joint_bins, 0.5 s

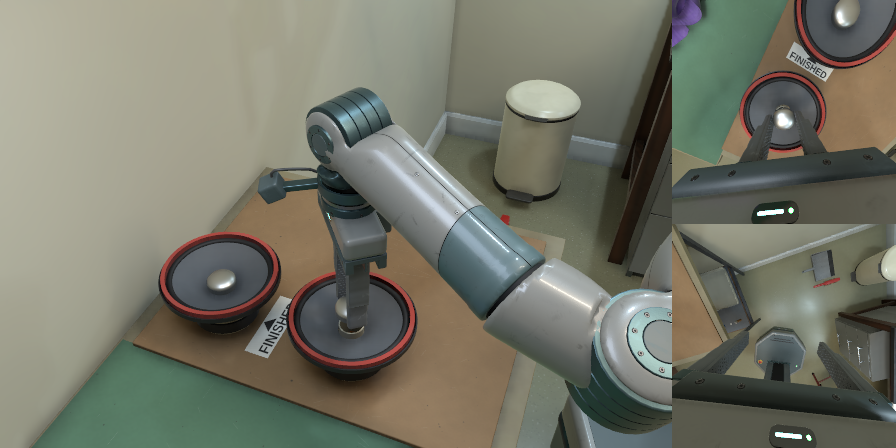R joints 114 12 -84 94 -65 99 -96, 521 31 351, 0 0 -100, 0 -100 0, 128. L joints -30 75 45 102 -101 107 -117, 372 689 108, 0 0 -100, 89 -46 0, 41. Torso joints 654. Base. Camera -43 1068 729, 57 -49 -65, -67 -74 -2

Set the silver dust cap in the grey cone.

128 128 128 128 128 128 128 255 124 128 129 128 128 125 128 76 128 128 128 128
